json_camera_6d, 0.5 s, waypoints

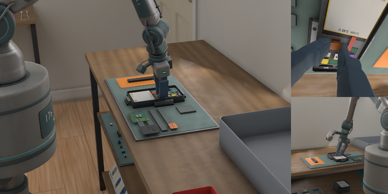R 55 -21 1752, 8 78 62, -26 -59 76, 19. Base. Camera 706, -4 -92 -39
{"arm": {"position": [0.055, -0.021, 1.752], "rotation": [-0.961, 0.226, -0.157, -0.263, -0.588, 0.765], "gripper": 0.019}, "base": [0.000, 0.000, 0.000]}

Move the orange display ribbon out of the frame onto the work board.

{"arm": {"position": [0.098, -0.006, 1.693], "rotation": [-0.963, 0.222, -0.150, -0.255, -0.589, 0.767], "gripper": 0.016}, "base": [0.000, 0.000, 0.000]}
